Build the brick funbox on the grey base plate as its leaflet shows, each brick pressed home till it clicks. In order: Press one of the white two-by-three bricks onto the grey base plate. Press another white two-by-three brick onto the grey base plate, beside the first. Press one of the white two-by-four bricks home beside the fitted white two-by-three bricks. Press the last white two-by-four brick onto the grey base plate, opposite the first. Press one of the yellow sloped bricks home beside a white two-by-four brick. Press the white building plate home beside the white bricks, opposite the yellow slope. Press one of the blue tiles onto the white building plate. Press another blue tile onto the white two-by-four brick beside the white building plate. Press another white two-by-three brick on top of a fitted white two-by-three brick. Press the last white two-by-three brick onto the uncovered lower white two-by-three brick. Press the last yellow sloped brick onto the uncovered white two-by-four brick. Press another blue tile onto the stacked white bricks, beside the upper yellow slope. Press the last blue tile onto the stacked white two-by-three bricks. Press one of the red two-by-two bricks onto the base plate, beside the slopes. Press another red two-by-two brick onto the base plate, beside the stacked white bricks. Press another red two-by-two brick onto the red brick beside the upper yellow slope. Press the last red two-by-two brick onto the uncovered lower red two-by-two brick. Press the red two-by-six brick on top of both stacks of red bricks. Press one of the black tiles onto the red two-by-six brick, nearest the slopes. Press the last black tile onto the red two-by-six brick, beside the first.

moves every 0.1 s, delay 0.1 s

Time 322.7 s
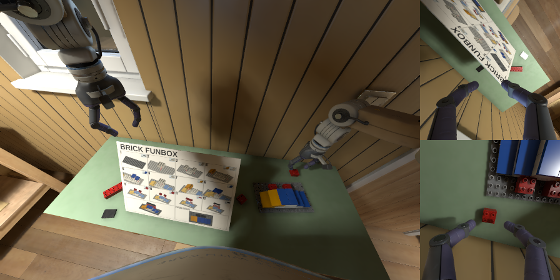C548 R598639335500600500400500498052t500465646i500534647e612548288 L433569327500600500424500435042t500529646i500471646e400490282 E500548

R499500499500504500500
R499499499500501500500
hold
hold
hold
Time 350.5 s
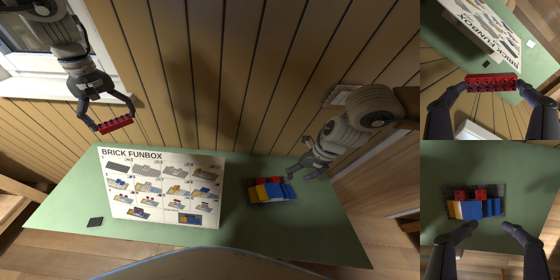C548 R577617312500600500600500500042t500470646i500529646e621524280 L422569336500600500420500440089t500555647i500450647e405492287 E500548

B492462430
B492460427
B492461429
B493465435
B494468441
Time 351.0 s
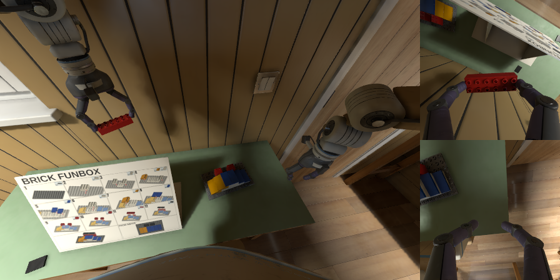C548 R577617312500600500600500500042t500470646i500529646e619523280 L421569335499600500420499440089t500555647i500450647e403492286 E500548

B495474452
B497482467
B499489481
hold
hold
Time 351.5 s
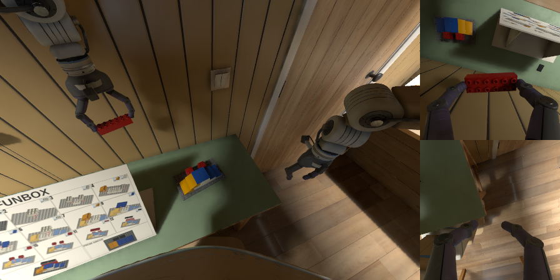C548 R576617312500600500600500500042t500470646i500529646e615523285 L420569336499600500420499440089t500555647i500450647e399493285 E500548

hold
hold
hold
hold
hold
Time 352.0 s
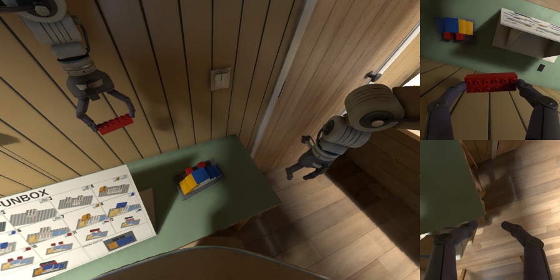C548 R577617312500600500600500500042t500470646i500529646e616524284 L421569336499600500420499440089t500555647i500450647e400492285 E500548

hold
L506506498
L515514499500501500500
L526525500
L535534500500502500500
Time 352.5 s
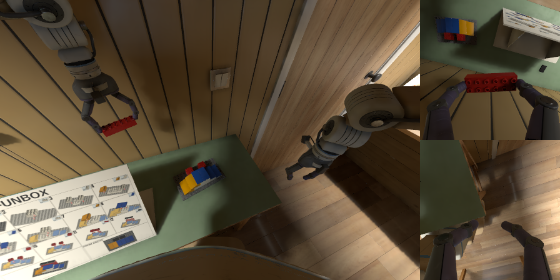C548 R577617312500600500600500500042t500470646i500529646e616524284 L426574336499600500420499440089t500555647i500450647e403496288 E500548

L540539499
L541540499501502499500
L541540499501503499500
L542542499501503499500
L542541500501503499500e535526516
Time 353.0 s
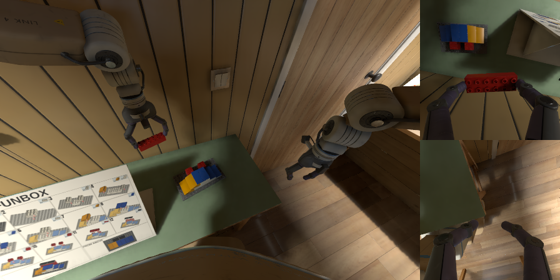C548 R577617312500600500600500500042t500470646i500529646e616523284 L448596336499600499417499444089t500555647i500450647e415509299 E500548

L541541500501503499500
L541542500501503499500
L539542500501503499500
L536542500
L531540500501502499500
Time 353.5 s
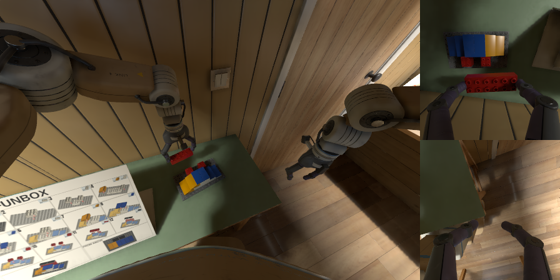C548 R577617312500600500600500500042t500470646i500529646e616523284 L470619337500600499414499448089t500555647i500450647e435526304 E500548

L521533500
L510523500
L503512500
hold
hold
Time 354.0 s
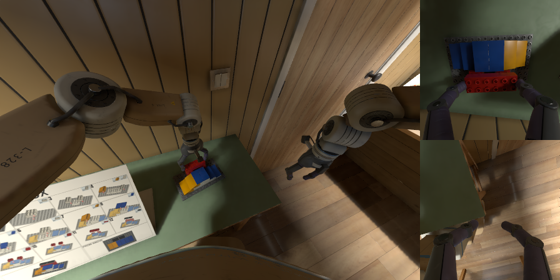C548 R576617312500600500600500500042t500470646i500529646e616523284 L478633337500600500414500449089t500555647i500450647e443536303 E500548

hold
hold
hold
L498498499
hold
hold
L498499498
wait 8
L500500499500501500500e504508499
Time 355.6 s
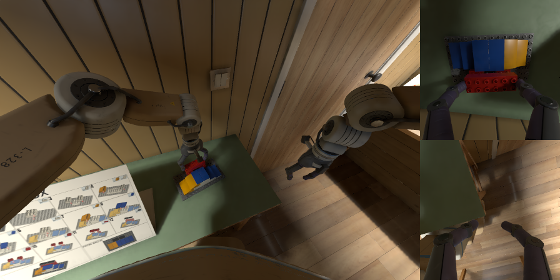C548 R576617312500600500600500500042t500470646i500529646e616523284 L478633337500600500414500449089t500555647i500450647e443535303 E500548

L501502500
L501504499
L499505498
L499504498
L499503499
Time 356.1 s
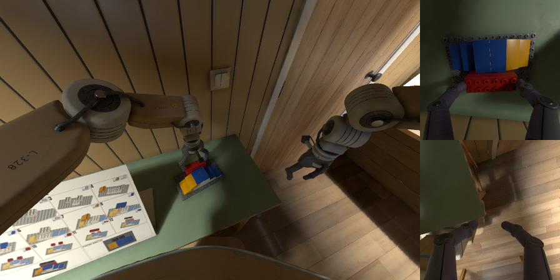C548 R576617312500600500600500500042t500470646i500529646e616523284 L479635338500600500413500450089t500555647i500450647e444539303 E500548

L499502498
hold
hold
hold
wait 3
L498502499
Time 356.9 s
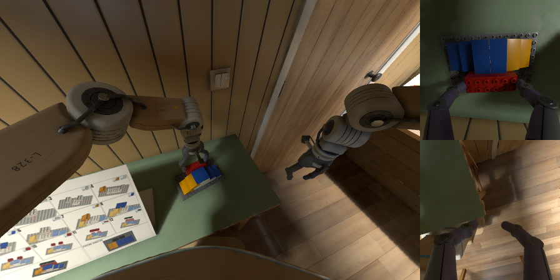C548 R576617312500600500600500500042t500470646i500529646e616523284 L479636338500600500413500450089t500555647i500450647e445539303 E500548

L498506499
L499508498
L498510498
L498512498499501502500i500542492
L498511498e514518495
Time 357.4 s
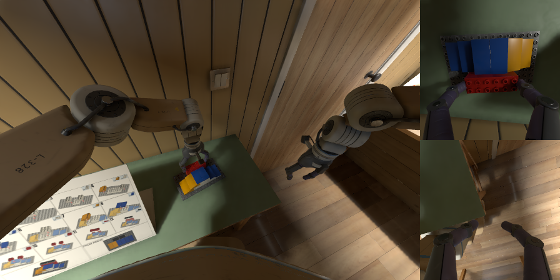C548 R576617312500600500600500500042t500470646i500529646e615524285 L479638338500600500413500450089t500556646i500450646e447542302 E500548

L497510497501500499500
L496508497502500496500
L497502497
L498496498499500501500
L498496498
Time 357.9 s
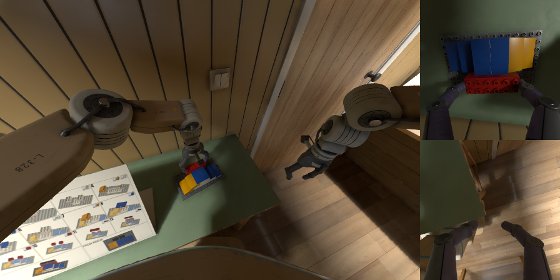C548 R576617312500600500600500500042t500470646i500529646e616523284 L479638338501600501413501451089t500556646i500451646e445543303 E500548

hold
hold
hold
L499497498
hold
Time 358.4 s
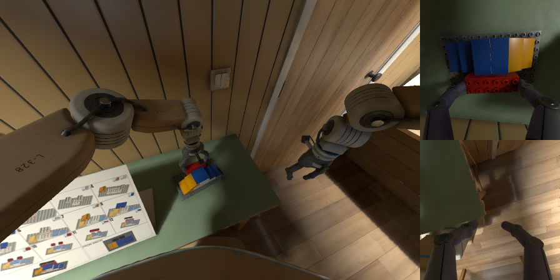C548 R576617312500600500600500500042t500470646i500529646e616523284 L479638338500600500413500450089t500556646i500451646e444542303 E500548

hold
L499497497
hold
L498498498
hold
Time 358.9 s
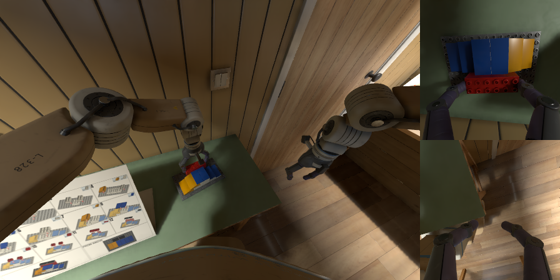C548 R576617312500600500600500500042t500470646i500529646e616523284 L479637338500600500413500450089t500556646i500451646e444542303 E500548

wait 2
Lt500485501i500522499
L499497498t500499500i500500501
L499496498t500502500i500498500
L499495498t500504500i500496500
L498493498t500509500i500489500
L498490498t500507500i500489500
L498485498t500501500i500493500
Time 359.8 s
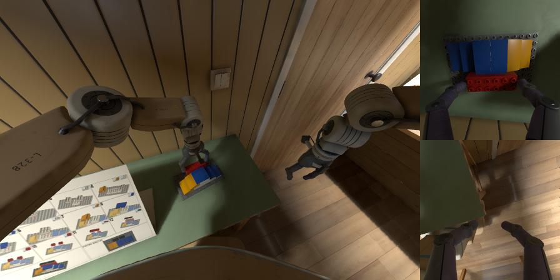C548 R576617312500600500600500500042t500470646i500529646e616523284 L479635338500600500413500451104t500564646i500443647e444540303 E500548

L496482498t500497500
L482484498
L469490498t500498500
L477495498
L491498498
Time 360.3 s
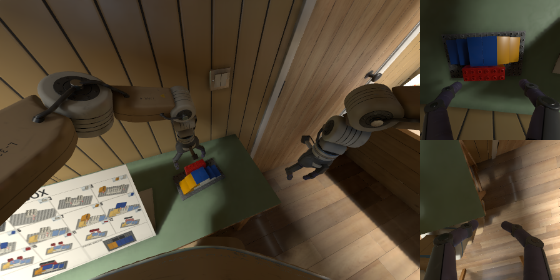C548 R576617312500600500600500500042t500470646i500529646e616523284 L471629338500600501413500450106t500562646i500439647e433535305 E500548

hold
hold
hold
hold
L497500499
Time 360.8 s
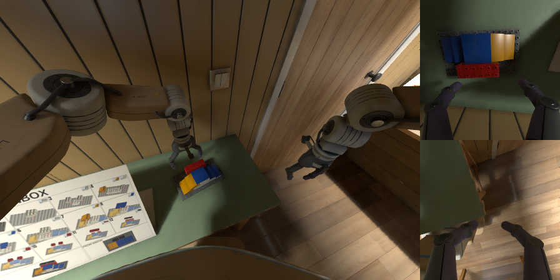C548 R577617312500600500600500500042t500470646i500529646e616523284 L471628338500600500413500450106t500562646i500439647e433535305 E500548

hold
L498500498
hold
hold
hold
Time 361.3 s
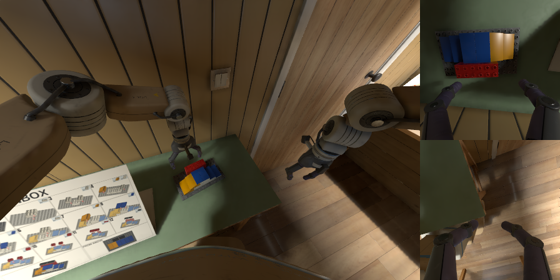C548 R577617312500600500600500500042t500470646i500529646e616523284 L470629338500600500413500451106t500562646i500439647e433535305 E500548

L473498499500501500500t500489500i500512500
L446497499500502500500
L435497499500502500500t500490500i500512500
L436498499500503500500t500495500i500512500
L436499498500503500500t500496500i500512500
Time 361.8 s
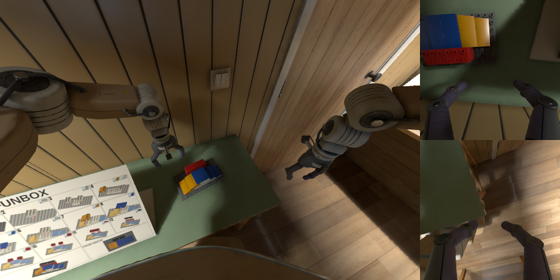C548 R577617312500600500600500500042t500470646i500529646e616523284 L446629338500600501411500454081t500550646i500452647e411533304 E500548

L436499498500503500500t500496500i500512500
L437498496499503500500t500493500i500512500e461493486
L436498492499504500500t500492500i500512500
L439499488500504501500t500491500i500505500
L439499484500503501500t500489500i500505500
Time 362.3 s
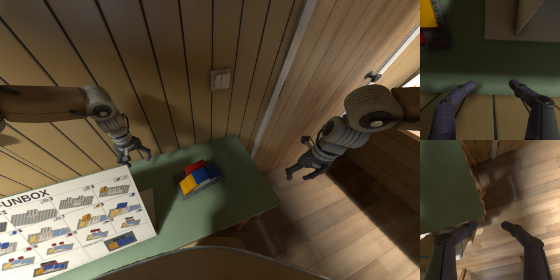C548 R577617312500600500600500500042t500470646i500529646e616524284 L411629335500600500408500460055t500541646i500469647e387531294 E500548

L440499481500503501500t500488500i500504500
L442499477500504500500t500498500i500506499
L444498473500504500500t500491498i500518496e466508467
L445498470500504501500t500496499i500505499e467509464
L445499468500503501500t500488498i500512497e475505466
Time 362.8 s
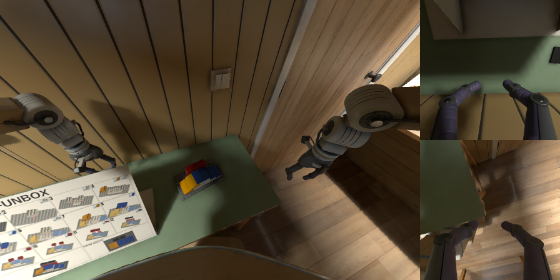C548 R577616312500600500600500500042t500470646i500529646e617523284 L380628322500600500406500466030t500528645i500481645e367532276 E500548

L447499467500503501500t500500501i500491502e477505465
L448500467500503501500e480508466
L447504466500503501500
L450511468
L456517472499502501500
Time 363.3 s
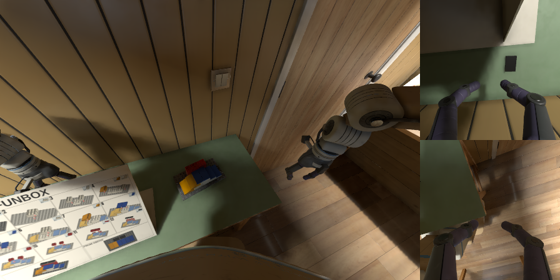C548 R577617312500600500600500500042t500470646i500529646e617524284 L351631305500600500404500471038t500528646i500473646e357536257 E500548

L470520481
L486520491
L496512496
hold
L501498499501500500500
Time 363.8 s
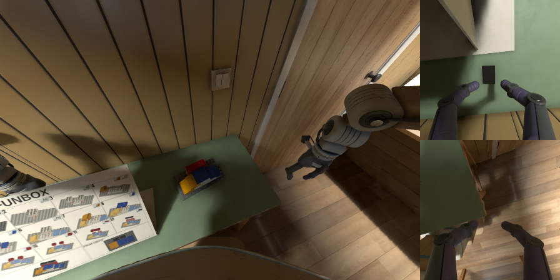C548 R577617312500600500600500500042t500470646i500529646e617524284 L342640300500600499404500472038t500528646i500473646e357539257 E500548

hold
hold
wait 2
L502498499
L504497500
hold
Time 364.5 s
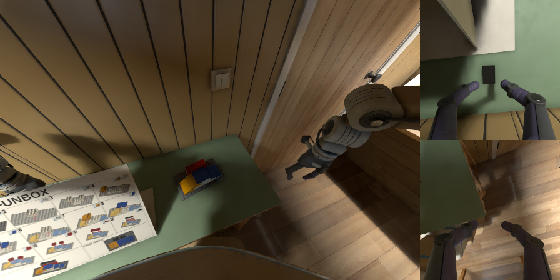C548 R577617312500600500600500500042t500470646i500529646e617524284 L342640300500600500404500472038t500528646i500473646e357539256 E500548

L502498500
hold
L501498499
hold
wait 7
L500506498t500495500i500505500
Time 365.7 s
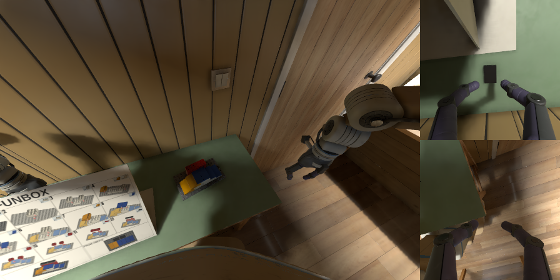C548 R577617312500600500600500500042t500470646i500529646e617524284 L343640300500600500404500472038t500528646i500473646e357539257 E500548

L500514497
L501517497t500495500
L501516498t500495500i500505500
L501512498t500495500i500505500
L501507498t500495500i500505500
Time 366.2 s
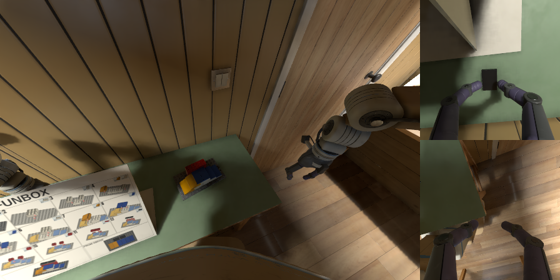C548 R577617312500600500600500500042t500470646i500529646e617524284 L343648299500600500404500472024t500520646i500479647e359543260 E500548

L501503499t500495500i500505500
Lt500495500i500505500
Lt500495500i500505500
Lt500495500i500505500
Lt500499499i500502499
Lt500496498i500507497
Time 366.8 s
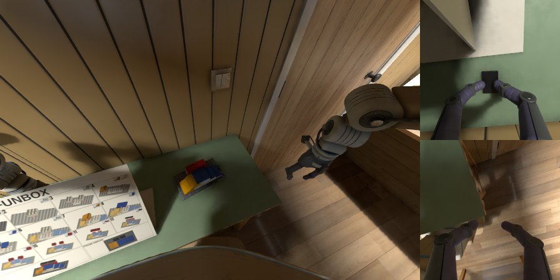C548 R577617312500600500600500500042t500470646i500529646e616524284 L342649300500600500404500472014t500514646i500483647e359543260 E500548

Lt500493496i500512495
Lt500491497i500514495
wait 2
L501494499
L501489499t500491496
L501483499
L502477499500501500500
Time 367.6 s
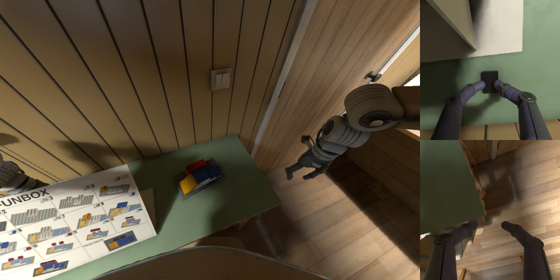C548 R577617312500600500600500500042t500470646i500529646e617524284 L343647299500600500404500472014t500514646i500483647e358542258 E500548

L505470501500502500500
L511464505500503500500
L525464514500506500500
L539466523499509500500
L548476528499511500500
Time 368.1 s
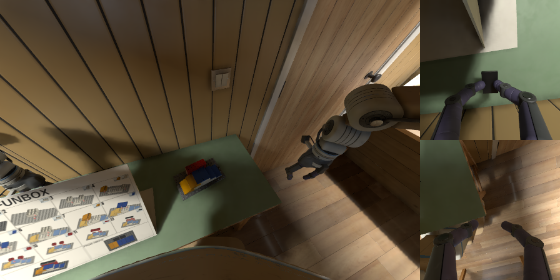C548 R577617312500600500600500500042t500470646i500529646e617524285 L350630304500600501402500479014t500514646i500483647e357536257 E500548

L553486531499513500500
L554494531499516500500
L555497530500518499500
L555498529500519499500
L556498527500520499500
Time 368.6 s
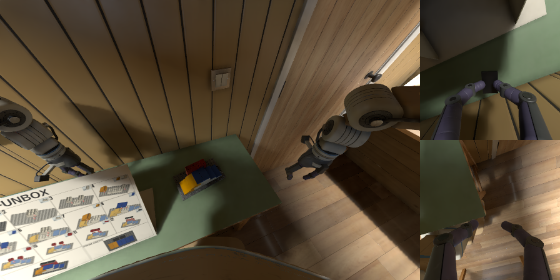C548 R577617312500600500600500500042t500470646i500529646e617524284 L378625321499600500400499508014t500514646i500483647e367534276 E500548

L558499524500521500500
L558499521501521500500
L559498516500521499500e537498531
L560498512500521499500e539495529
L562498509500521500500
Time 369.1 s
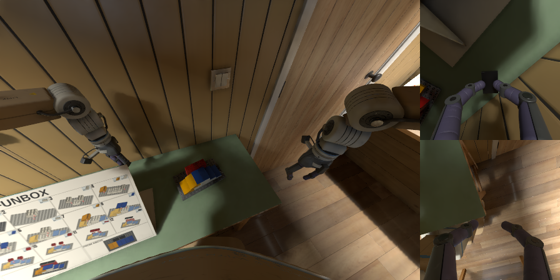C548 R577617312500600500600500500042t500470646i500529646e616523284 L410625333500600499411500546014t500514646i500484647e386532293 E500548

L561499505500520500500
L561499501501519499500
L561499498501518499500
L562499497500516499500
L561500497500514500500
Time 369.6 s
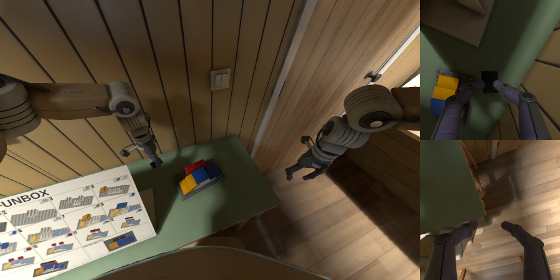C548 R577617312500600500600500500042t500470646i500529646e616524284 L443626335500600500434500575014t500514646i500483647e410534304 E500548

L560501497500512500500
L556503497500510500500
L542506497501507499500
L527508497501505499500
L511505498
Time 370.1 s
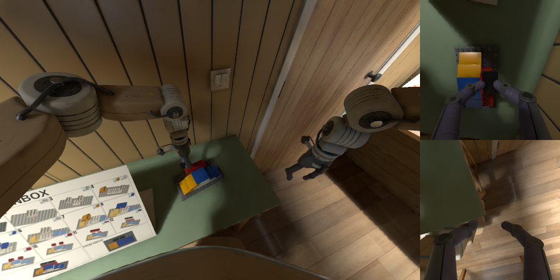C548 R576617312500600500600500500042t500470646i500529646e615524284 L471629334499600500449500586014t500514646i500483647e433537305 E500548

hold
L499499499
hold
hold
hold
hold
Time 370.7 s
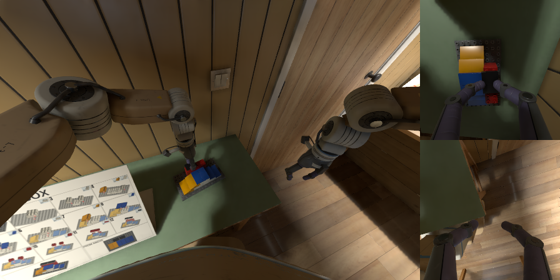C548 R577617312500600500600500500042t500470646i500529646e616524284 L474630334500600500450500587014t500514646i500483647e434538305 E500548

hold
hold
hold
L497499498
L496499498
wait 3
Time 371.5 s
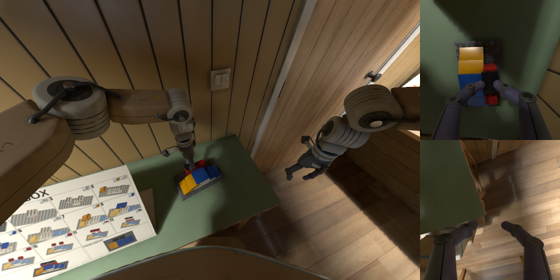C548 R577617312500600500600500500042t500470646i500529646e616524284 L473630334500600500450500587014t500514646i500483647e433538305 E500548

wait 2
L499500499
L499502499
L499503499500501500500
L499504499
L499504498
L499504498
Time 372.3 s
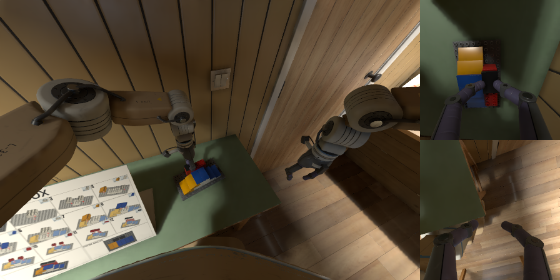C548 R577617312500600500600500500042t500470646i500529646e616524284 L473632334500600500451500587014t500514646i500483647e434539305 E500548

hold
hold
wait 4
L499502498
L499505498
L499508499
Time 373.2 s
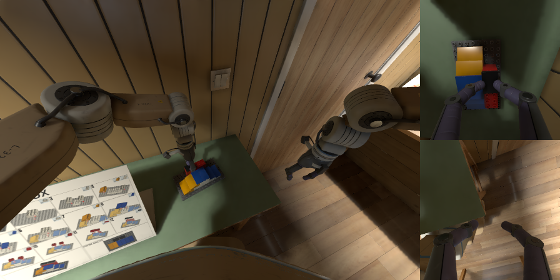C548 R577617312500600500600500500042t500470646i500529646e616524284 L473633334500600500450500587014t500514646i500483647e434540305 E500548

L499510499
L499509498501500501500
L499510498502500501500
L498510499499500499500
L498509500496500498500
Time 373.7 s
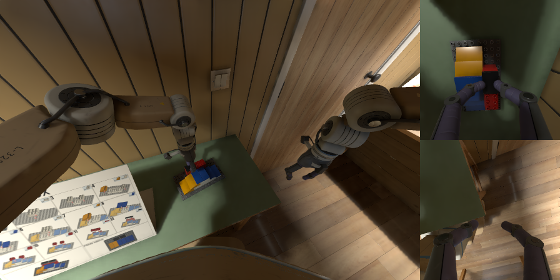C548 R577617312500600500600500500042t500470646i500529646e615524285 L473634335500600501450499587015t500515645i500483646e435541306 E500548

L498504499498500499500
L499500498501500500500t500493498i500512496
L499499498502500501500
Lt500491497i500514495
hold
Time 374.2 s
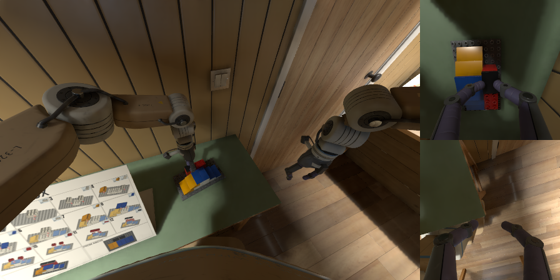C548 R577617312500600500600500500042t500470646i500529646e616524284 L473634334500600500451500587014t500514646i500483646e434541305 E500548

hold
Lt500491497
L499498498t500497498i500508497
Lt500506500i500497500
L499497499t500513500i500490500
L499493499t500514501i500488501
L499490498t500509500
L499487498
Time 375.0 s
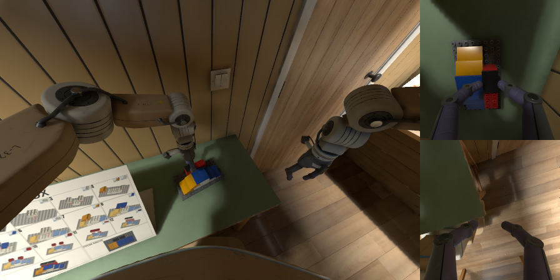C548 R577617312500600500600500500042t500470646i500529646e616524284 L473632334500600500451499587035t500527646i500475647e434539305 E500548

L498485497i500499500e499489500
L498479487e493482500
L497474474e486475500
L496473457e481474499
L495475444e482474497
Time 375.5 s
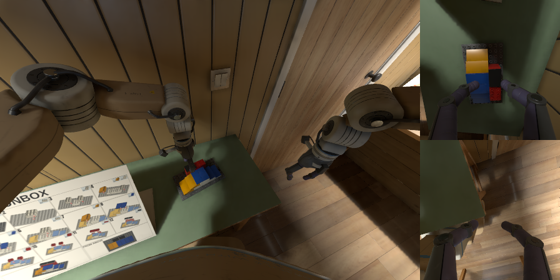C548 R577617312500600500600500500042t500470646i500529646e616523284 L473622327500600501451499587039t500528646i500473647e427528305 E500548

L495478439e488477496
L495482441e494477495
L496486454e499482496
L497491469e501491498
L498495484
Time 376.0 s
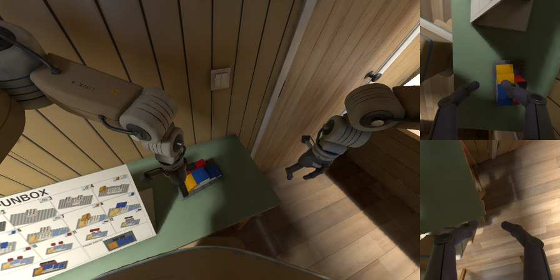C548 R577617312500600500600500500042t500470646i500529646e616523284 L471612300500600502451499587039t500528646i500473647e424517303 E500548

hold
hold
hold
L500499498
hold
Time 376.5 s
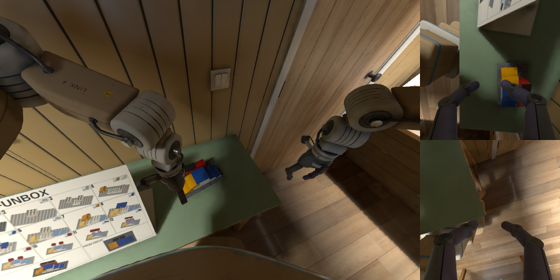C548 R577617312500600500600500500042t500470646i500529646e616524284 L471612297500600500451499587039t500528646i500473647e424517303 E500548

B499500504
B496502516
B493505532
L497499498 B490508548
B487509559
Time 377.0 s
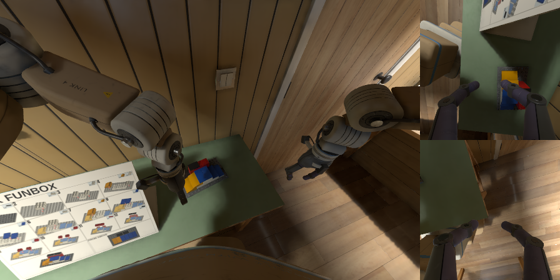C548 R576617312500600500600500500042t500470646i500529646e613523286 L470612297499600500451500587039t500528646i500473647e421517300 E500548

B485510565
B485510564
B487509559
B489508551
B492506535
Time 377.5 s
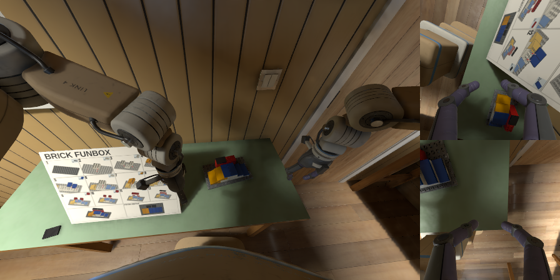C548 R577617312500600500600500500042t500470646i500529646e615524286 L471612297500600500451499587039t500528646i500473647e423517301 E500548

B496503518
hold
hold
hold
hold
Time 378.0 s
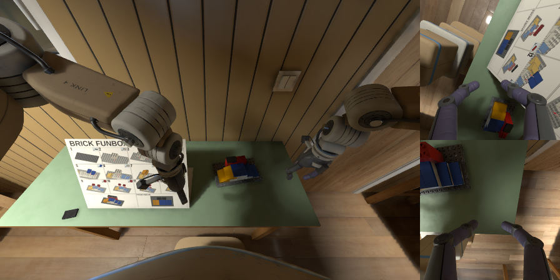C548 R577617312500600500600500500042t500470646i500529646e616524284 L471612297500600500451500587039t500528646i500473647e424517303 E500548

hold
hold
hold
L488501498
L474504497500501500500
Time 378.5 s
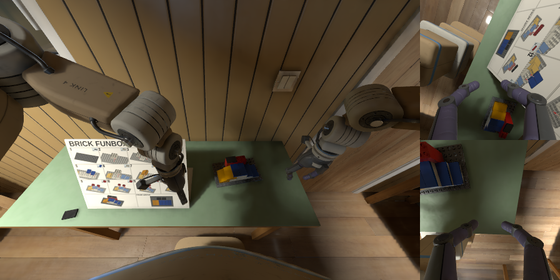C548 R577617312500600500600500500042t500470646i500529646e616524284 L470612297500600500451500587039t500528646i500473647e422518303 E500548

L457507496500502500500
L445509495500503500500
L437510494500504500500
L436511494500504500500e439508479
L437511495500505500500
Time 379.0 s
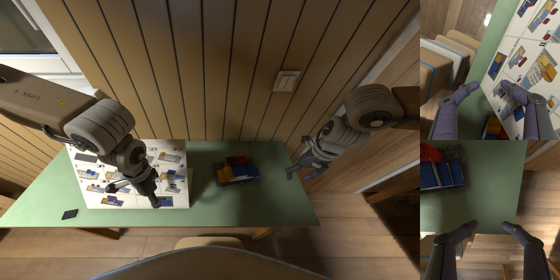C548 R577617312500600500600500500042t500470646i500529646e616524284 L444617295500600500455500589039t500528646i500473647e394522297 E500548

L437511495500506501500
L438511494500506501500
L436511495500506501500
L436510495500506500500
L436510495500506500500
